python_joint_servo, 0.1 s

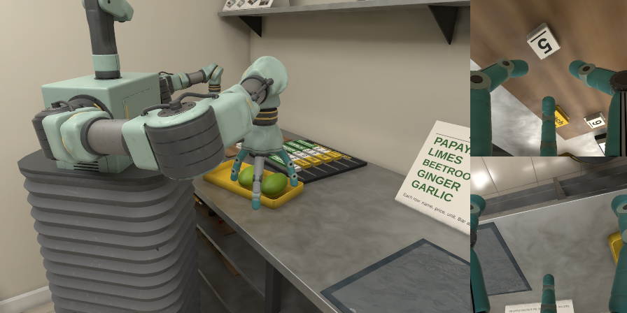R joints 99 31 -83 110 -120 121 129, 440 -109 188, 0 0 -100, 0 100 0, 142, tips 0 -82 147, 71 41 147, -71 41 147. L joints 104 115 -92 70 -141 122 -42, 95 777 88, 0 -1 -100, 71 70 0, 54, tips 0 35 146, 30 -17 146, -30 -17 147. Torso joints 349. Base. Camera 523 -796 523, -19 91 -36, 98 20 0
right.servo_j([1.732, 0.538, -1.447, 1.923, -2.096, 2.119, 2.253])
right.gripper.move(0.142)
right.move_thumb(0.000, -0.082, 0.147)
right.move_index(0.071, 0.041, 0.147)
right.move_middle(-0.071, 0.041, 0.147)
left.servo_j([1.816, 2.005, -1.603, 1.230, -2.456, 2.123, -0.734])
left.gripper.move(0.054)
left.move_thumb(0.000, 0.035, 0.146)
left.move_index(0.030, -0.017, 0.146)
left.move_middle(-0.030, -0.017, 0.147)
torso.move(0.349)
base.move(0.000, 0.000, 0.000)

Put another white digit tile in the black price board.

right.servo_j([1.732, 0.538, -1.447, 1.922, -2.096, 2.119, 2.251])
left.servo_j([1.837, 1.992, -1.636, 1.119, -2.447, 2.069, -0.731])
left.gripper.move(0.053)
left.move_thumb(0.000, 0.034, 0.146)
left.move_index(0.031, -0.018, 0.146)
left.move_middle(-0.030, -0.017, 0.146)
